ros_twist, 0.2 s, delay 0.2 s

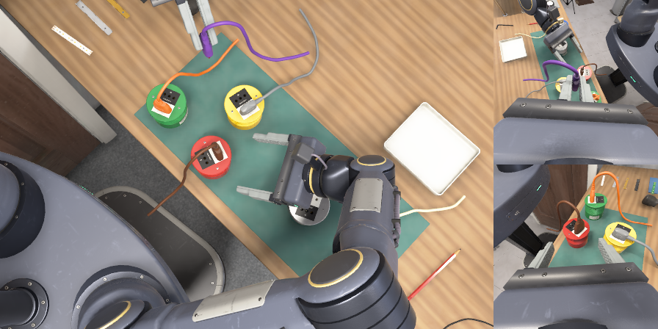R 394 -153 102, -30 78 -55, 94 35 0, 87. L 472 1 278, -37 -62 -69, -86 51 0, 13. Camera 239 -263 1034, 16 12 -98, 61 -79 0

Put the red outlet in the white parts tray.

right_twist: {linear: {x: -0.004, y: 0.016, z: -0.037}, angular: {x: 0.00, y: 0.00, z: 0.00}}
right_gripper: {position: 0.087}
left_twist: {linear: {x: 0.001, y: -0.002, z: 0.000}, angular: {x: 0.00, y: 0.00, z: 0.00}}
left_gripper: {position: 0.000}
